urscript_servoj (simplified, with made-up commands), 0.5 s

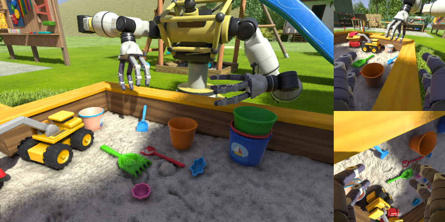R joints 122 45 -94 125 82 -70 13, 712 -140 328, 23 27 -93, 31 89 34, 146, tips 29 -91 234, 29 81 234, -29 81 234, -29 -81 234. L joints 12 33 19 126 110 -71 33, 607 302 334, 32 -93 -15, -94 -33 4, 202, tips 29 117 235, 29 -117 234, -29 -117 234, -29 117 234. Torso joints 18. Camera 1529 502 599, -81 -43 -39, -47 88 0
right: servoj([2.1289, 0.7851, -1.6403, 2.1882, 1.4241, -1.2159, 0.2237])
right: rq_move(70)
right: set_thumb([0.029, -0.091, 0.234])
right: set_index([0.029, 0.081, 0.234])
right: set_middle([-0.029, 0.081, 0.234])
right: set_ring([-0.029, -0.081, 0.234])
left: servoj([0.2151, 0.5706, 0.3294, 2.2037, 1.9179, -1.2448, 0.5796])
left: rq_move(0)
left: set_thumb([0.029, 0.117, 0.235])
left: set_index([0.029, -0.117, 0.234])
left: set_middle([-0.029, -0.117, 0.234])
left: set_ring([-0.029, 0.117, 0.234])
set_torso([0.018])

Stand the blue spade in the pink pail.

right: servoj([2.1386, 0.5887, -1.7210, 2.0300, 1.4930, -1.3419, -0.0564])
right: rq_move(120)
right: set_thumb([0.029, -0.072, 0.234])
right: set_index([0.029, 0.058, 0.234])
right: set_middle([-0.029, 0.058, 0.234])
right: set_ring([-0.029, -0.058, 0.234])
left: servoj([0.2159, 0.5712, 0.3315, 2.2067, 1.9180, -1.2431, 0.5821])
set_torso([0.017])
